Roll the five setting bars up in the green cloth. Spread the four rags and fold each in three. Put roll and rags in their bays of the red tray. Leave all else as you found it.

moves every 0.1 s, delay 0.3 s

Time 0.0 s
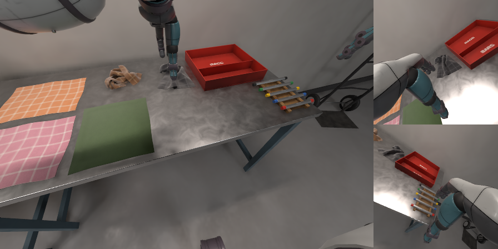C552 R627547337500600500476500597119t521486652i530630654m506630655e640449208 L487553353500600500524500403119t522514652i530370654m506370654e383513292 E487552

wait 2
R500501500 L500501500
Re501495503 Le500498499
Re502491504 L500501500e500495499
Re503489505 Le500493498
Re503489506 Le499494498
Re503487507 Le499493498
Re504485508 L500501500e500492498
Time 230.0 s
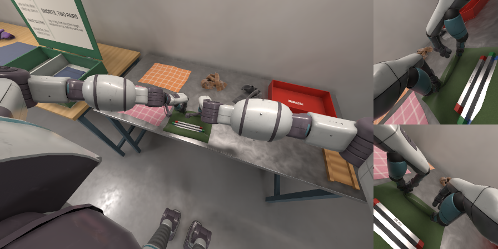C557 R524655370504598517503483598024t522536653i529580654m506580654e621577283 L493662379510598515424517437000t517449653i529440654m505436655e366569324 E524557

R497498496500501500500t500488500i500511500m500512500
R494500494499502500500t500488500i500511500m500512500
R492500492499503500500t500489500i500511500m500511500 L500500500
R489500490498503501500t500489500i500512500m500511500
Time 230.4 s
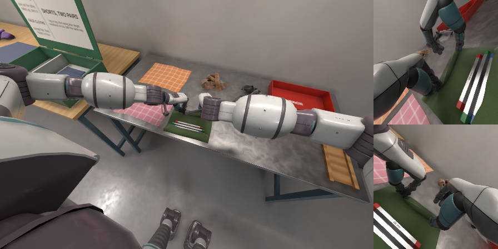C557 R523651369504598517503483599051t521522653i530594654m506594655e622574283 L493662380511598514420517442000t517449653i529440654m505436655e366567324 E524557

R488502488498504501500t500489500i500511500m500511500
R487501487497504501500t500490500i500510500m500510500e491504507
R485501486497505501500e489504507
R484500486497505501500e488506507
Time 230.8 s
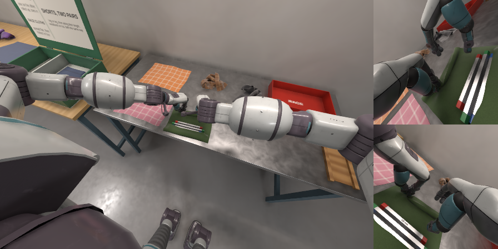C557 R520651365504599515507485599079t521509654i530608655m506608655e620576284 L493662380511598514420517442000t517449653i529440654m505436655e366567324 E524557

R483500485497505501500e487508507
R484502485497505501500e487509507
R484501485497505501500
R485501485497505501500
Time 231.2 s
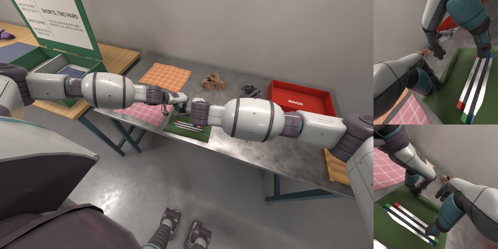C557 R513651359503599511514489598095t521500654i530616655m506616655e616579286 L493662380511598514420517442000t517449653i529440654m505436655e366567324 E524557

R485501486497505501500
R486500488497504500500
R487501489497504500500e488504506
R489501490498503501500
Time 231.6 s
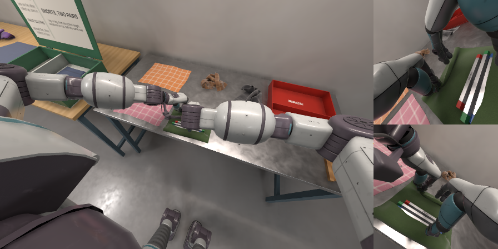C557 R508652353502600507521493598096t521500653i530616655m506616655e611583288 L493661380511598514420517442000t517449653i529440654m505436655e366567324 E524557

R491500492499503501500
R494501494499502500500
R496500497499501500500
hold
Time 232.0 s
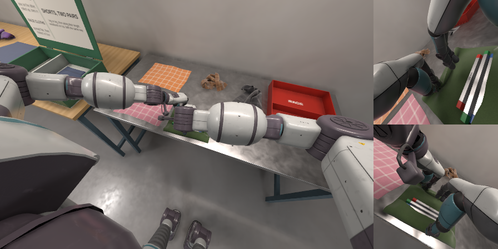C557 R502652348501600503527497596096t521500654i530616655m506616655e606586290 L493662380511598514420517442000t517449653i529440654m505436655e366567324 E524557

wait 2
R500501499
R500503499
R500507500
R500511501
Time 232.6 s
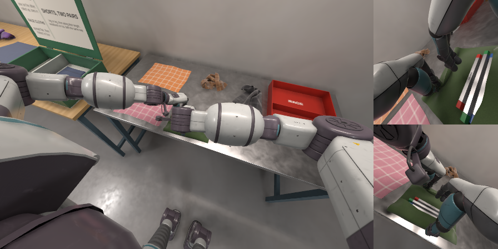C557 R500652347501600502528498596096t521500654i530616655m506616655e604587291 L493662380511598514420517442000t517449653i529440654m505436655e366567324 E524557

R500514500e498505499
R500516500e498505499
R500516500e498506498
R500514500
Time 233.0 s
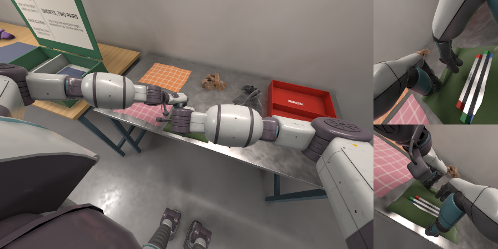C557 R500655347501600502528498596096t521500654i530616655m506616655e604589290 L493662380511598514420517442000t517449653i529440654m505436655e366567324 E524557

R500510500
R500506500
hold
hold
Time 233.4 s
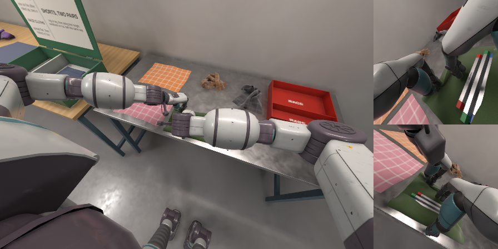C557 R500661346501600502528498596096t521500654i530616655m506616655e603591289 L493662380511598514420517442000t517449653i529440654m505436655e366567324 E524557

hold
R500500499t500502500i500498500m500498500
Rt500505501i500496501
R500500498t500500499i500499500m500499500
Rt500502500i500496500m500496500
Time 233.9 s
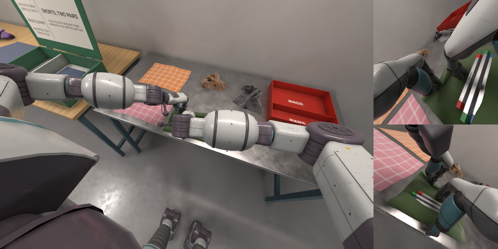C557 R500663346501600502528498596096t521500654i530616655m506616655e603592289 L493662380511598514420517442000t517449653i529440654m505436655e366567324 E524557

R499500499t500501500m500495500
R499500499t500505500i500496500
Rt500504500i500496500m500496500
R500500499i500495500m500495500
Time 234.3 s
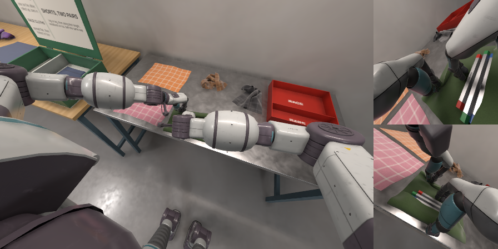C557 R500663346501600502528498596090t521502653i530612655m506613655e603592289 L493662380511598514420517442000t517449653i529440654m505436655e366567324 E524557

R500500498t500503500
R499500497t500503500i500501500m500500499
R499500497t500503500m500501500
R499500498t500503500
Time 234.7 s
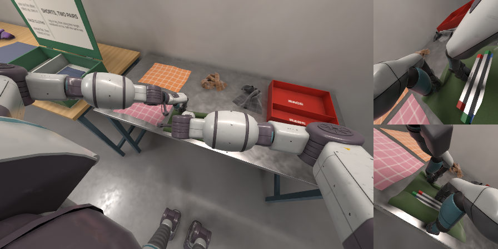C557 R500663345501600502528498596080t521507653i530608655m506608655e603592289 L493662380511598514420517442000t517449653i529440654m505436655e366567324 E524557

R499500498t500504500
R499500497
R499500497t500504500
R499500497
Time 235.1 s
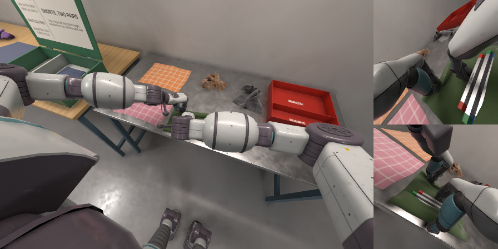C557 R500663345501600502528498596079t521510653i530609655m506609655e603592289 L493662380511598514420517442000t517449653i529440654m505436655e366567324 E524557

Rt500503500m500499500
R499501497t500503500m500499500
R499501497
R499500497t500504500m500499500
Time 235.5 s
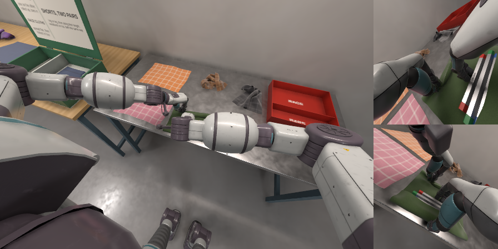C557 R499663343501600502528498596076t521514654i530610655m506609655e603593288 L493662380511598514420517442000t517449653i529440654m505436655e366567324 E524557

R499500497t500507500
R499500497t500502500i500497500
R499500497t500503499i500495500m500497499e499498502
Rt500502499i500495500
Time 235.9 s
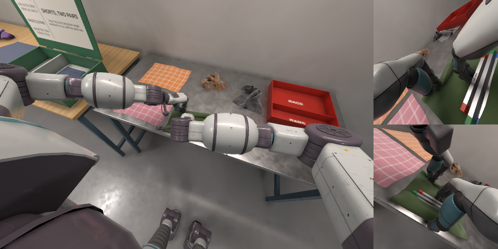C557 R499663342501600502528498596074t522516654i530610655m506610655e603593288 L493662380511598514420517442000t517449653i529440654m505436655e366567324 E524557

R500500499t500503499i500495500m500497499
Rt500503500i500496500m500497500
Rt500503500i500496500m500497500
Rt500503500i500496500m500497500
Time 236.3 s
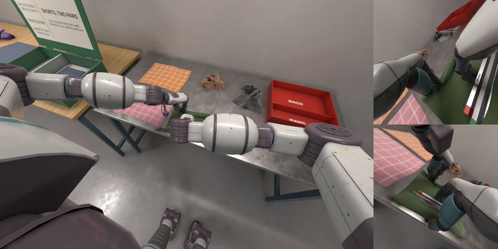C557 R499663341501600502528498596069t522519653i530607655m506608654e603593289 L493662379511598514420517442000t517449653i529440654m505436655e366567324 E524557

Rt500504500i500496500m500497500
Ri500496500
R500501500t500504500i500496500m500497500
hold
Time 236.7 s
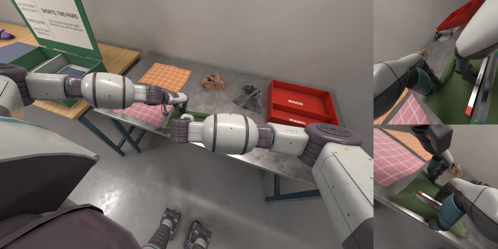C557 R499662341501600502528498596065t522520653i530605654m506606654e603593289 L493661380511598514420517442000t517449653i529440654m505436655e366567324 E524557

Ri500496500
Rt500504499i500496500m500497500
hold
hold
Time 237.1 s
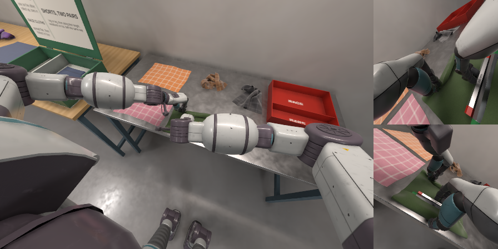C557 R499662341501600502528498596063t521521653i530604654m506605654e603593289 L493661380511598514420517442000t517449653i529440654m505436655e366567324 E524557

Rt500504500i500496500
Rm500498500
hold
Rm500497500
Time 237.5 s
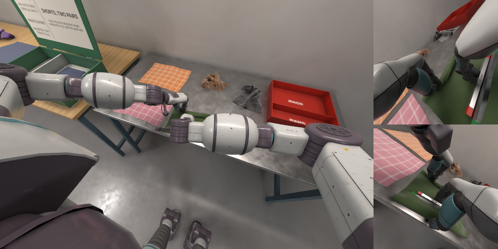C557 R499662341501600502528498596061t521522653i530603654m506603654e603593289 L493662379511598514420517442000t517449653i529440654m505436655e366567324 E524557

Ri500496500
Rt500504500
hold
Rt500504500i500497500m500498500
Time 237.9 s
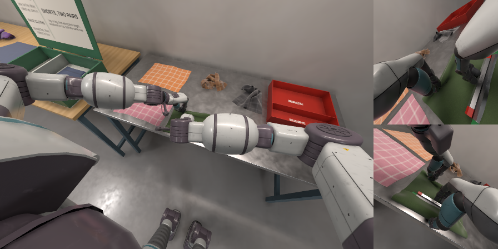C557 R499662341501600502528498596059t521523653i530602654m506602654e603593289 L493662379511598514420517442000t517450653i529440654m505435655e366567324 E524557

Rt500504499i500496500m500498500
Rm500497500
Ri500496500
Rt500503500m500498500
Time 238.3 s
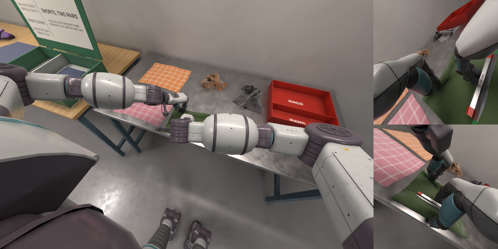C557 R499662341501600502528498596055t521525653i530601654m506601654e603593289 L493662379511598514420517442000t517450653i529440654m505435655e366567324 E524557

Ri500497500m500498500
hold
Ri500497500m500498500
Rt500504500
